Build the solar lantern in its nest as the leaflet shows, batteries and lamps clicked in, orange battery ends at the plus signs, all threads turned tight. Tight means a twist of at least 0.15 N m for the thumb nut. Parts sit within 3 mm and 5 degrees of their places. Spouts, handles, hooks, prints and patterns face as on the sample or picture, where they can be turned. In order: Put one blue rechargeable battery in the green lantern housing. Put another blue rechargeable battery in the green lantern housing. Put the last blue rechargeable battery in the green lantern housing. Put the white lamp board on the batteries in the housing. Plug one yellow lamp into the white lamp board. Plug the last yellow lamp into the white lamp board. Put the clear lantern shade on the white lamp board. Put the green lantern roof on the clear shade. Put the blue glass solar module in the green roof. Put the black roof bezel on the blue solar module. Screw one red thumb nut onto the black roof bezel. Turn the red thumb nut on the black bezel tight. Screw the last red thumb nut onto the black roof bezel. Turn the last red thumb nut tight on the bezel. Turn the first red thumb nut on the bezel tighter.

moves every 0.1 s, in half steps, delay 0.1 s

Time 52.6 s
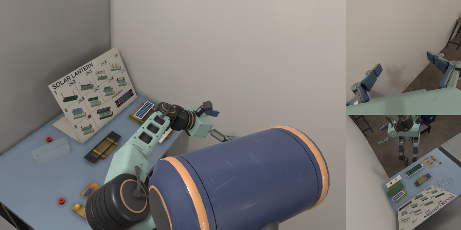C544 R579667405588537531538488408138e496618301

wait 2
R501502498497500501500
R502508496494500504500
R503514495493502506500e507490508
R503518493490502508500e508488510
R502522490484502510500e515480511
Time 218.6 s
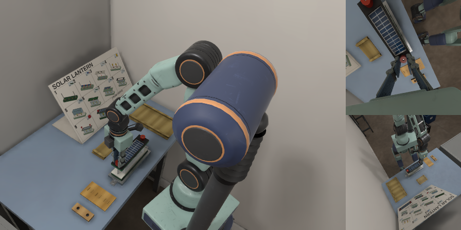C544 R482725399500600500562500422021e531587376

R497506499500618500500
R497506499500616500500
R497506499500616500500
R497506499500616500500
R498506501500616500500
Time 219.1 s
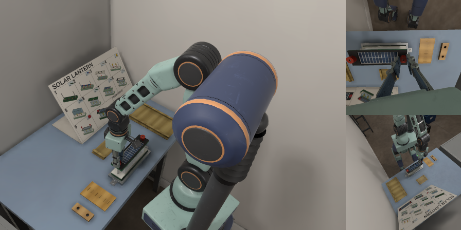C544 R482725399500600500462500408021e530587374

R498506501500616500500
R498506501500616500500
R498506501500616500500
R498506501500616500500
R498506501500616500500
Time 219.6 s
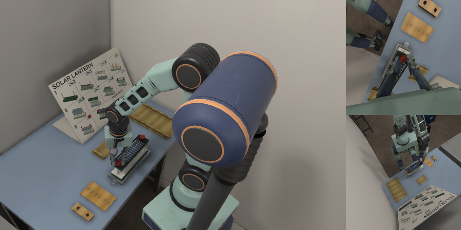C544 R482725398500600500401500489021e529587372

R498506501500618500500
R498506501500614500500
R499506503500614500500
R499506503500616500500
R500506500500616500500
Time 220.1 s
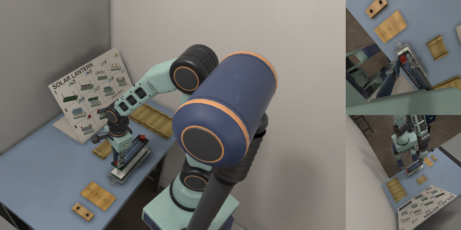C544 R482725399500600500452500588021e528587370

R500506500500616500500
R500506500500608500500
R500506500500570500500
hold
hold
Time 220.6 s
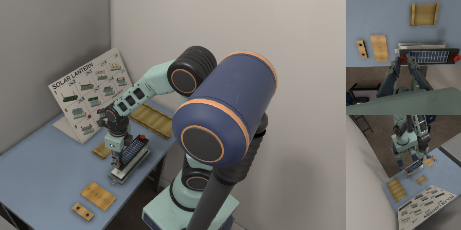C544 R482725399500600500533500595021e527587368

hold
R500506500500500500517
hold
hold
hold
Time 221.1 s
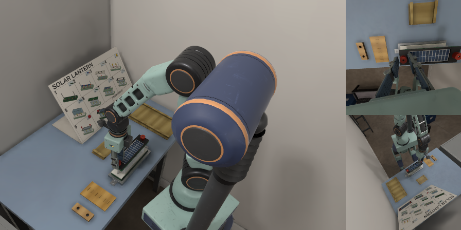C544 R482726399501600500533500594037e526587368

hold
hold
R500500500500476500500
R500500500500430500500
R500500500500396500500
R501498502500386500500
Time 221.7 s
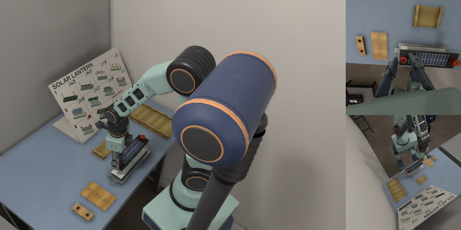C544 R482726399500600500510500600038e527587369

R500498500500386500500
R500500500500384500500
R500502500500384500500
R500500500500384500500
R500500500500384500500
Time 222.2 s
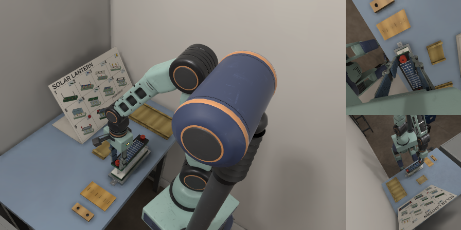C544 R482726399500600500412500547038e528587371

R500500500500386500500
R500500500499386498500
R500498500500386500500
R500500500500386500500
R500500500500386500500
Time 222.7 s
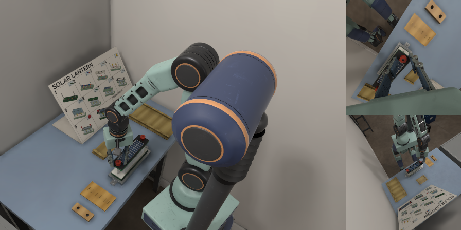C544 R482726399500600500412500453038e529587373

R500500500500384500500
R500500500500384500500
R500500500500386500500
R500500500500386500500
R500500500500384500500
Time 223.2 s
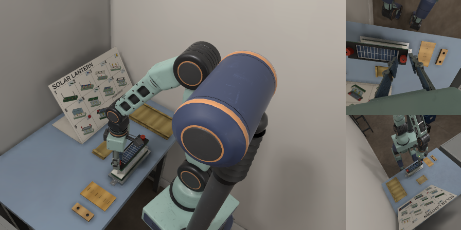C544 R482726399500600500498500400038e530587375

R500500500500382500500
R500500500500384500500
R500500500500384500500
R500498500500384500500
R500498500500388500500
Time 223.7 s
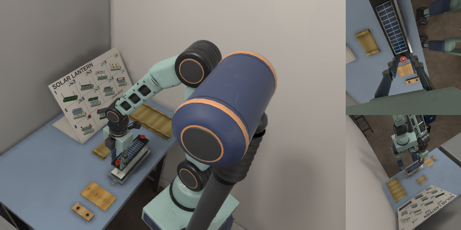C544 R482726399500600499592500461038e532587377

R500500500500384500500
R501500502500386500500
R500500500500386500500
R502500499500386500500
R502500499500412500500
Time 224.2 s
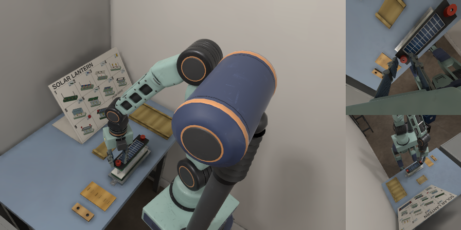C544 R482725399501600500584500554038e532587379

R500500500500458500500
hold
hold
hold
R500500500500500500462
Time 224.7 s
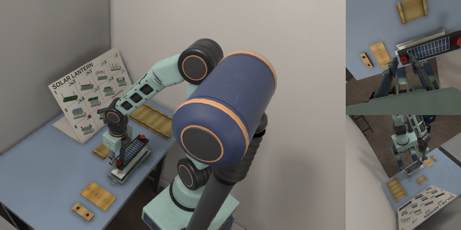C544 R482725399501600500556500583038e533587380

hold
hold
hold
hold
hold
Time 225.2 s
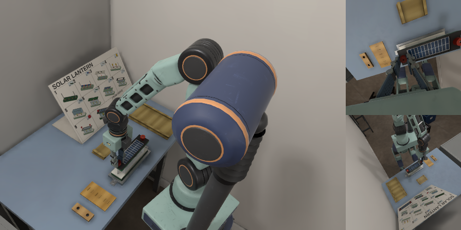C544 R482725399501600500556500583022e533587380

hold
hold
R500500500500526500500
R500500500500572500500
R500500500500604500500
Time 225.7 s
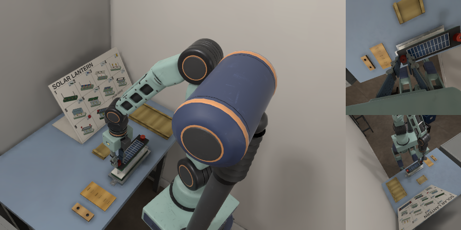C544 R482725399501600500575500566021e533587380

R500500500500612500500
R499500498500614500500
R499500498500614500500
R497500499500614500500
R497500499500614500500
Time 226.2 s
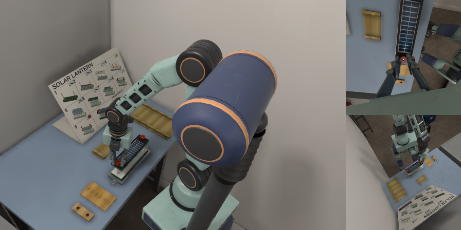C544 R482725399500600499597499477021e532587378

R497500499500616500500
R497500499500614500500
R497500499501616502500
R497500499501614502500
R496500500500616500500
